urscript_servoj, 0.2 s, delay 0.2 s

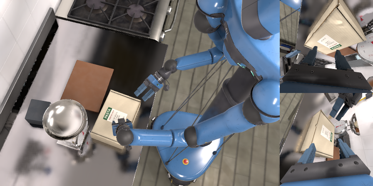R joints 5 -41 129 39 -34 62, 374 -159 1049, 84 29 -46, 52 -14 85, 74. L joints -16 23 85 36 -101 -75, 525 -48 1054, -10 -57 -82, 98 -18 0, 59. Torso joints 834. Base. Camera 671 422 2469, -19 -38 -90, -94 35 5
servoj([0.0796, -0.7119, 2.2533, 0.6798, -0.6020, 1.0855]) # right
rq_move(55) # right
servoj([-0.2867, 0.3950, 1.4764, 0.6217, -1.7546, -1.3109]) # left
rq_move(95) # left
set_torso([0.834])
set_base([0.000, 0.000, 0.0000])

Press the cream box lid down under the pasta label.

servoj([0.1517, -0.7494, 2.3726, 0.6150, -0.7627, 1.1345]) # right
rq_move(38) # right
servoj([-0.2150, 0.4597, 1.4804, 0.6420, -1.8510, -1.3248]) # left
rq_move(32) # left
